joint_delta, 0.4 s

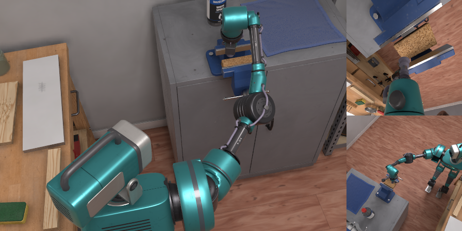R joints 119 47 -48 49 -123 111 11, 562 -406 1048, 16 -5 -99, -32 -95 0, 40. Torso joints 377. Camera -401 -102 2069, 59 -6 -80, -18 -98 -6

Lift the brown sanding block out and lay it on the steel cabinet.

R499491495480495502489500
